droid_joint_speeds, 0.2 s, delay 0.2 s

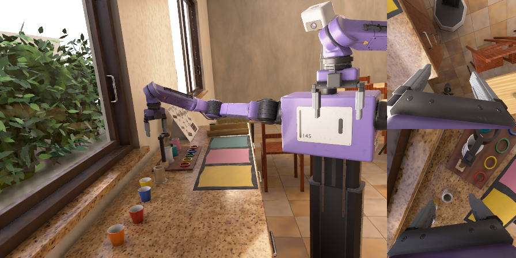R joints 116 92 91 66 -47 -150 -41, 340 -727 241, -2 -8 -100, -95 32 -1, 80. L joints 146 32 69 96 95 121 -163, 411 106 375, 0 0 -100, 0 100 0, 94. Torso joints 789. Base. Camera 1218 272 543, -74 -63 -23, -63 77 -10

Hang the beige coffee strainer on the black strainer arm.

[-0.10, 0.04, -0.21, 0.22, -0.30, 0.61, -0.85, 0.15, 0.00, -0.01, 0.00, 0.00, 0.00, 0.00, 0.00, 0.00, 0.000, 0.000, 0.000, 0.00]
